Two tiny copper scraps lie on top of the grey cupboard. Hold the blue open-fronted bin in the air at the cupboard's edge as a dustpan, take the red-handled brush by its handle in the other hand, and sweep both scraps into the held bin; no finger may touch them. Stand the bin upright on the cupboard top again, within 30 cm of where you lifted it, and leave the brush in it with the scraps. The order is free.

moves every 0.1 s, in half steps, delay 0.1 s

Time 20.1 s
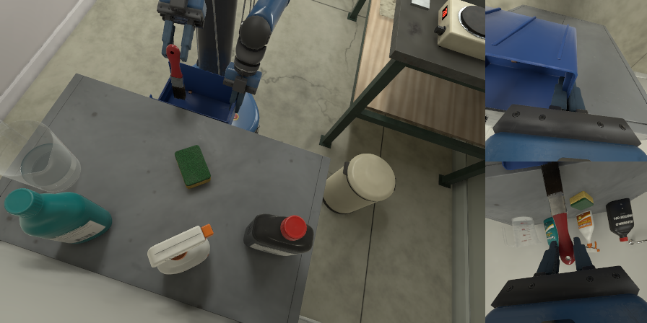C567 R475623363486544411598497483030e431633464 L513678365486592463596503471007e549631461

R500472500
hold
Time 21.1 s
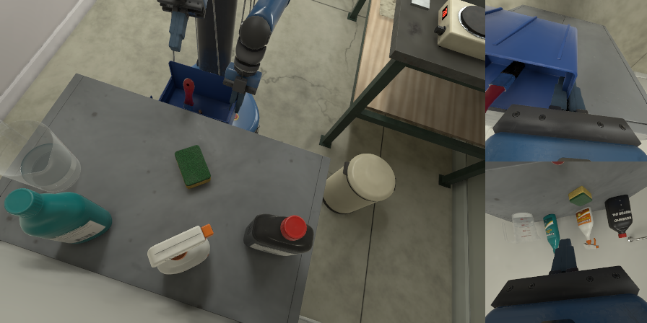C567 R475619363486544411598497482000e433633462 L513678364486592463596503471008e549631460

R510556513510496503540
R515572516513494502540
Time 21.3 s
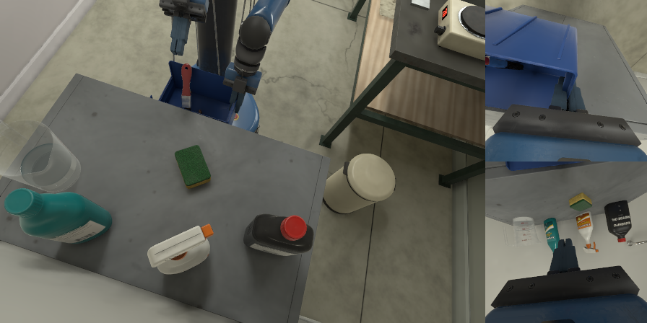C567 R476624364486546413599499483009e431633463 L513678364486592463596503471008e549631461

R517580517513494502538
R517582517515494503500
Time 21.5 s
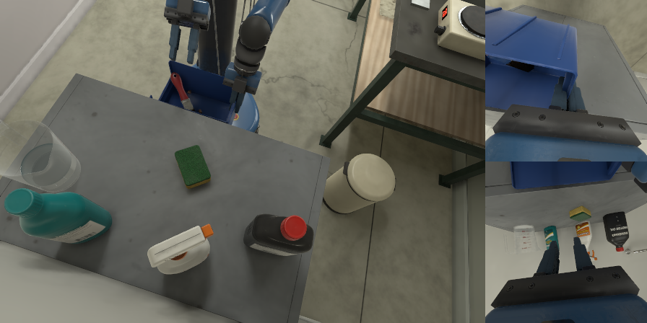C567 R478633366488551415599500486038e430633464 L513678364486592463596503471008e549631461

R517580517515494503500
R517576517513494502500
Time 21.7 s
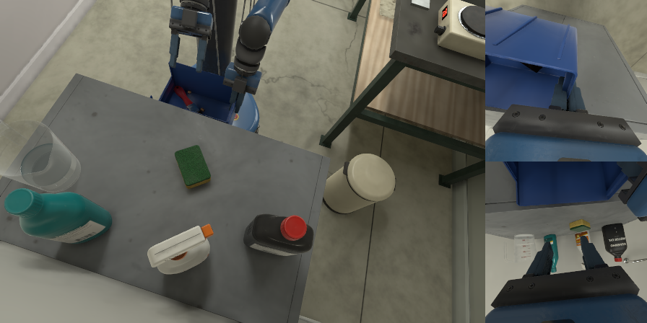C567 R480642368488555417599502488054e428632465 L513678364486592463596503471008e549631461

R513558512510496503500
R508540509506500505500
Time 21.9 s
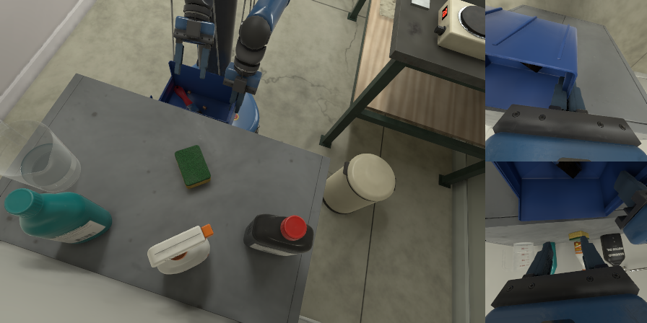C567 R482650369489559420599504490054e427632466 L513678364486592463596503471008e549631461

R506520505
hold
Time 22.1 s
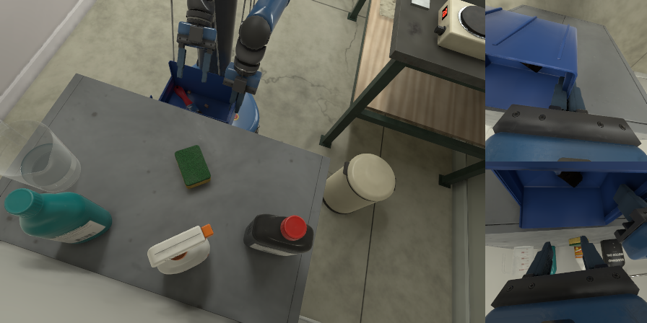C567 R482653370488560421599506490054e427632465 L513678364486592463596503471008e549631461

hold
hold
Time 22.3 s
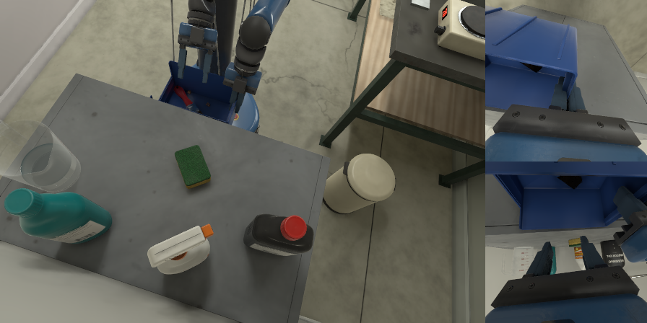C567 R483654370488560421599506490054e428632465 L513678364486592463596503471008e549631461

R490482497
R479462495 L502494501
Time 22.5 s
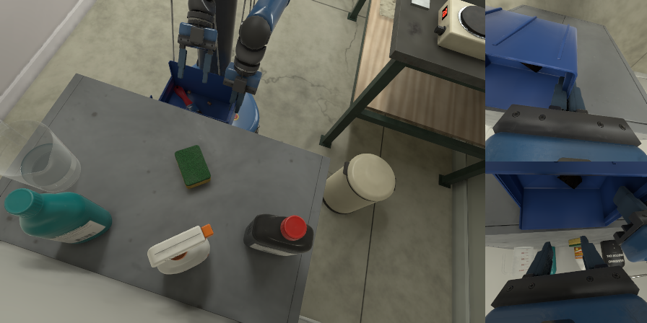C567 R482653370488560421599506490054e428632465 L513678364486592463596503471008e549631461

R464442491 L510478503501500506500
R451428489 L524460505
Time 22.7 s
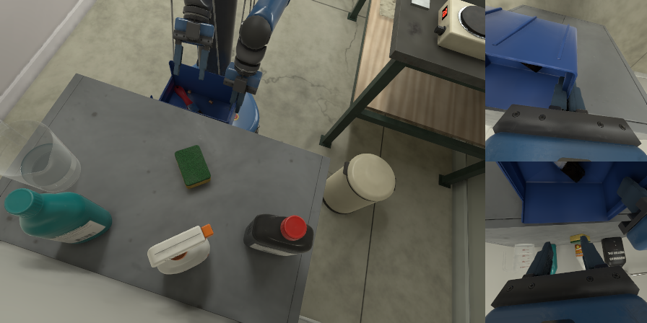C567 R478646369488560421599506490054e427632466 L514676365486592463596503471008e549631461

R438426486 L538436506500502507500
R427432484500500500500 L550420507
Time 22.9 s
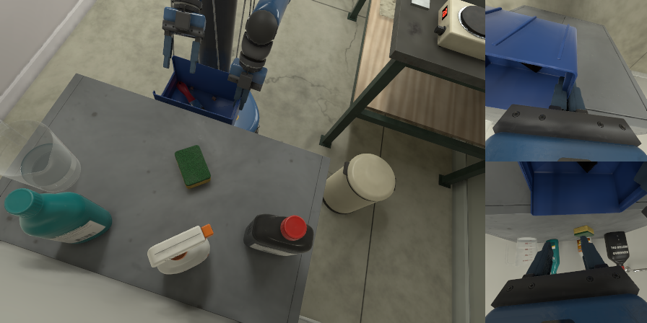C567 R472638367488560421599506490054e427632468 L518670365484592464595505470008e548631462

R424436481 L555410506
R426444483 L556410502
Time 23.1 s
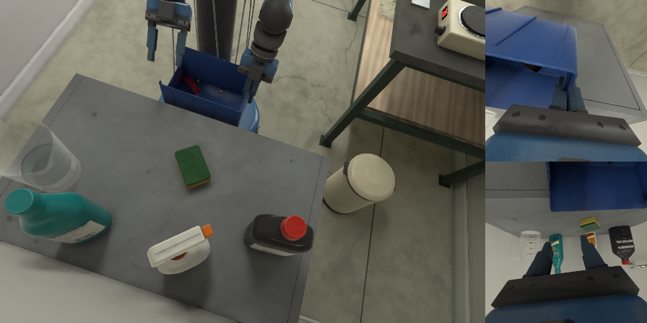C567 R465633366489560421599506490054e428632469 L523663366483592464595505469008e547631463

R442458487 L559414491
R462472491 L563420479
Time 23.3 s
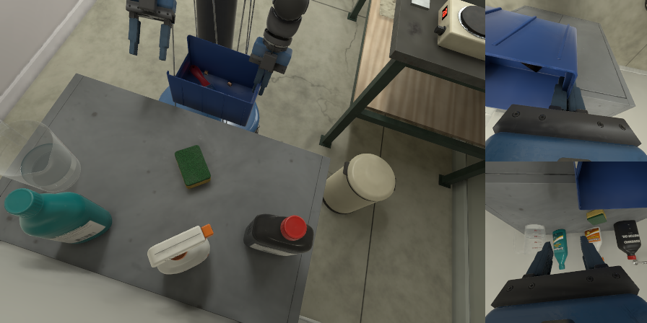C567 R458627364489560421599506490054e429632470 L529653366483592464595505469008e545631461

R481486496 L566430462498496503500
R494494498 L566446442
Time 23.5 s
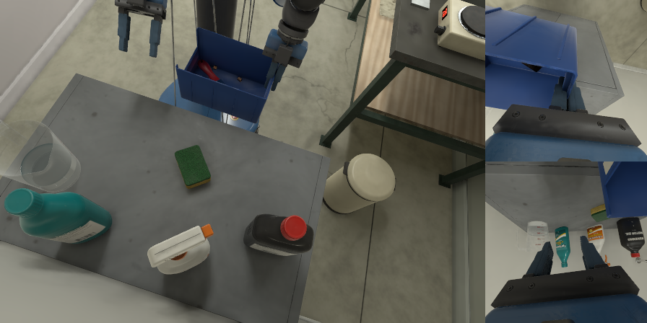C567 R454624363489560421599506490054e430632470 L536645363483592463595505469008e543632455

L560464425499496502500
L556480414500494503500
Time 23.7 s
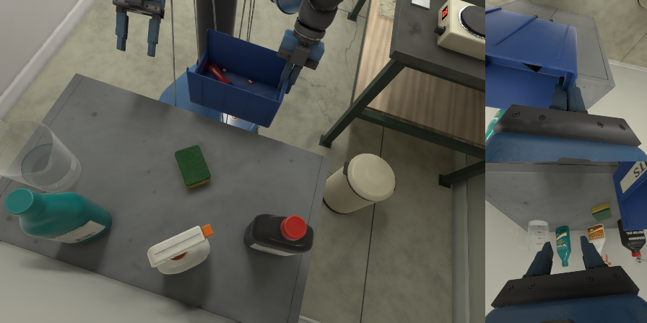C567 R454624363489560421599506490054e431632470 L543640356483591462595505470008e543633445

L549490410
L545494406
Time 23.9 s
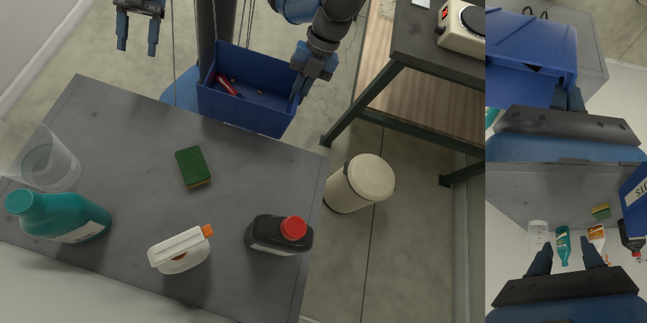C567 R454624363488560421599506490054e431632470 L549639346484591462596505472008e545632434

L540496405500500503500
L540496405
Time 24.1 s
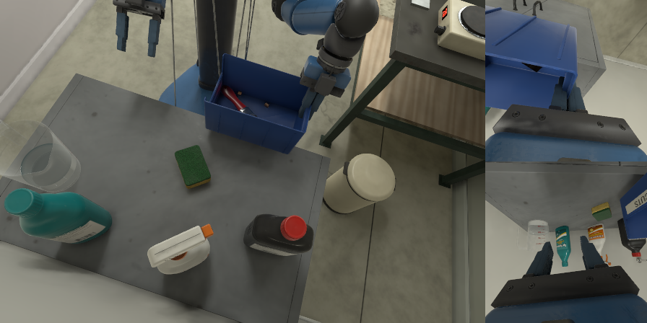C567 R454624363488560421599506490054e431632470 L555639333485591463596505472008e549629420

L538496404500502503500
L538494404
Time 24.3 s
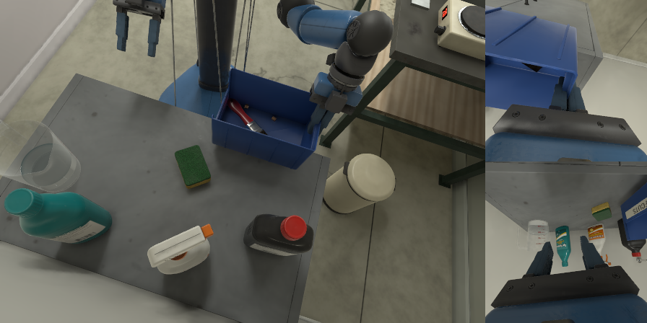C567 R454624363488560421599506490054e431632470 L560639322485592463596505472008e552626411

L534496403500502503500
L529500407
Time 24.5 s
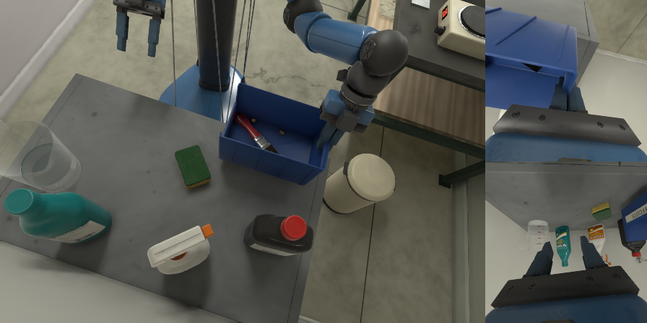C567 R454624363488560421599506490054e431632470 L564639312485592463596504471008e555621402

L518514431
L510528460
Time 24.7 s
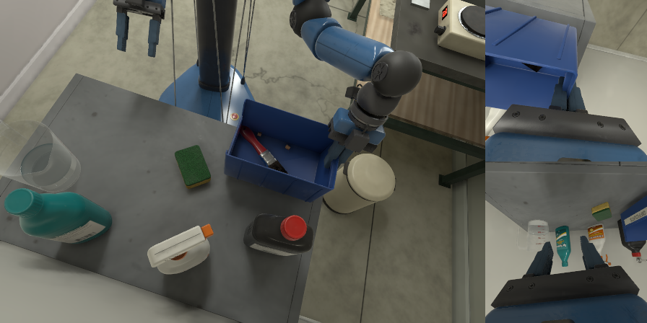C567 R454624363488560421599506490054e431632470 L566640303485592463596504471008e556618396

L502530484
L498524496500502500527
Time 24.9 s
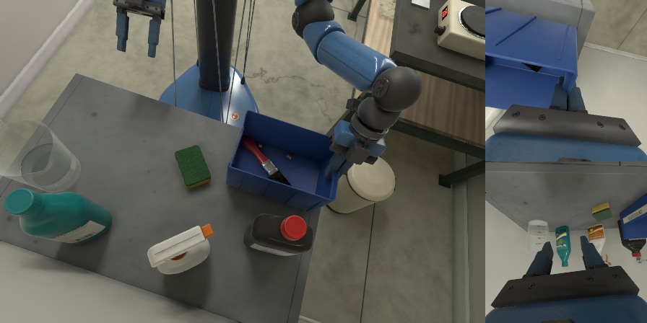C567 R454624363488560421599506490054e431632470 L567643301485592463596504471008e556617395

L496514502
L498510503500500503500
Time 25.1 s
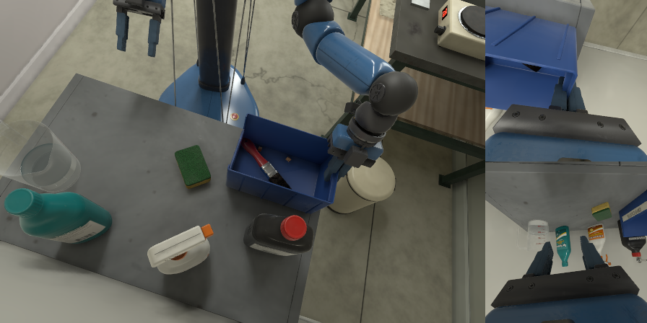C567 R454624363488560421599506490054e431632470 L567645301486592463595503470008e556617395

hold
hold
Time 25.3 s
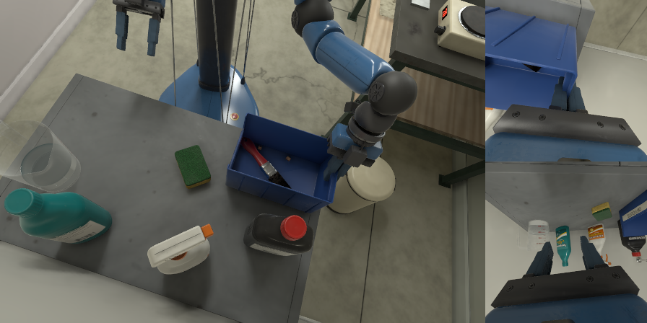C567 R454624363488560421599506490054e431632470 L567646301485592463596503471018e556617395

L499504502
hold
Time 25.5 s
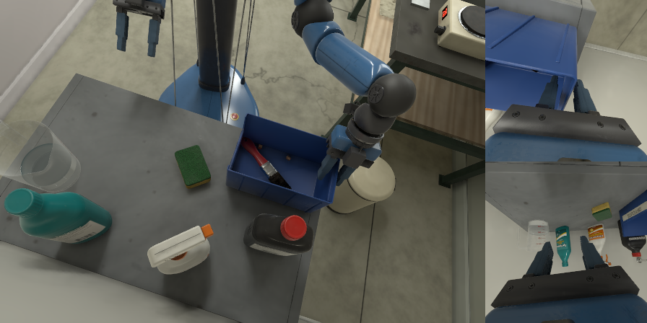C567 R454624363488560421599506490054e431632470 L567646301485592463595504471035e556617396

hold
hold
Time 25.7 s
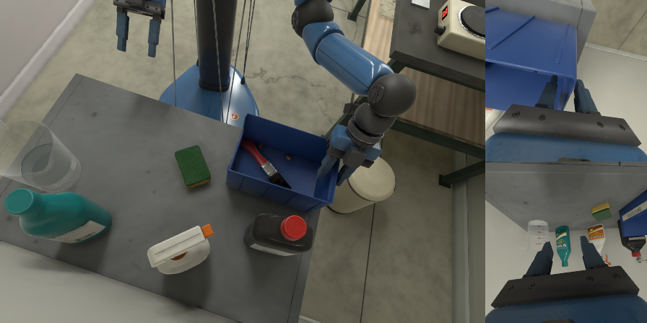C567 R454624363488560421599506490054e431632470 L567646301485592463595504471035e556618396

hold
hold
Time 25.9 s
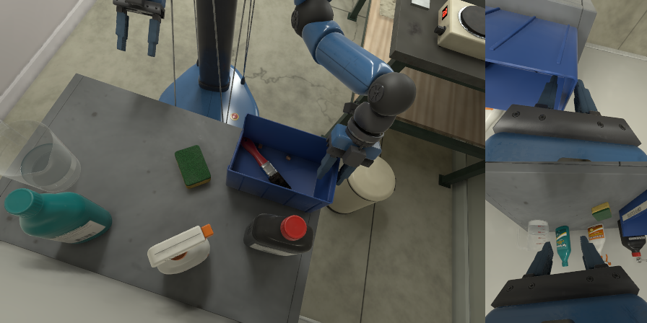C567 R454624363488560421599506490054e431632470 L567646301484592463595504471035e556618396

hold
hold
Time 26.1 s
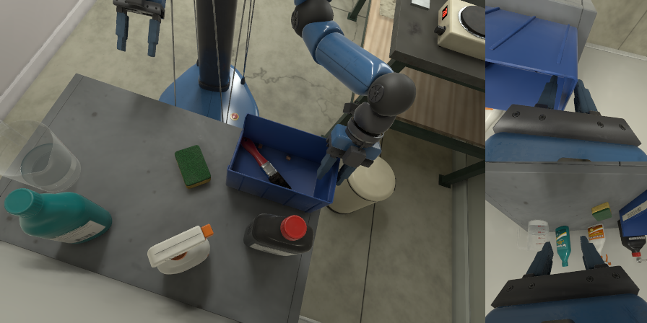C567 R454624363488560421599506490054e431632470 L567646301484592463595504471035e556618396

L500498500
hold
L501500498
hold
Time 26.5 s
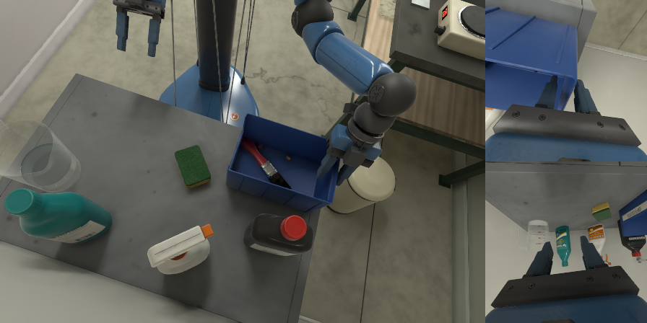C567 R454624363488560421599506490054e431632470 L567646301484592463595504471035e556618396

hold
hold
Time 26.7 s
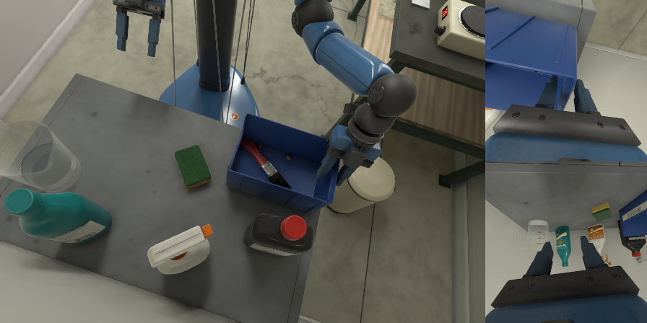C567 R454624363488560421599506490054e431632470 L567646301484592463595504471035e556618396

L499478502
L499454502
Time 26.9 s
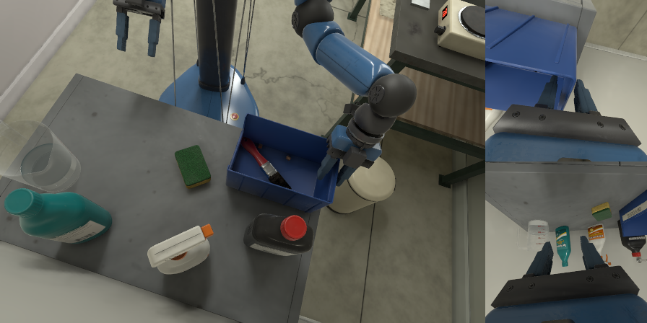C567 R454624363488560421599506490054e431632470 L567645301484592463595504471035e556617395

L500434500
L501426498504504498500
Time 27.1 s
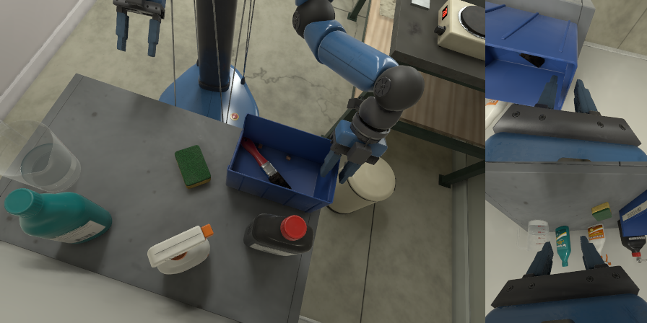C567 R454624363488560421599506490054e431632470 L567637301484592463596504471035e557616393

L513440490515514493500
L525460476526522489500
